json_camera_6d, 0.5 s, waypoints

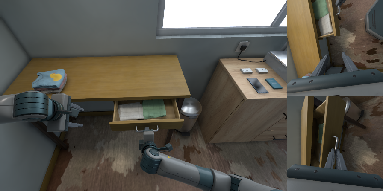R 19 200 787, -3 -19 98, 3 98 19, 10. L -287 99 630, 6 27 96, 4 96 -27, 58. Base. Head -3 49. Camera 1489, 0 -66 -75
{"right": {"position": [0.019, 0.200, 0.787], "rotation": [0.999, -0.040, 0.026, 0.034, 0.981, 0.190], "gripper": 0.010}, "left": {"position": [-0.287, 0.099, 0.630], "rotation": [0.998, -0.053, -0.046, 0.039, 0.961, -0.273], "gripper": 0.058}, "base": [0.000, 0.000, 0.000], "head": [-0.050, 0.851]}

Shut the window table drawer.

{"right": {"position": [0.015, 0.117, 0.857], "rotation": [0.999, -0.039, 0.025, 0.033, 0.980, 0.198], "gripper": 0.000}, "left": {"position": [-0.287, 0.099, 0.630], "rotation": [0.998, -0.053, -0.046, 0.039, 0.961, -0.273], "gripper": 0.058}, "base": [0.000, 0.000, 0.000], "head": [-0.051, 0.851]}
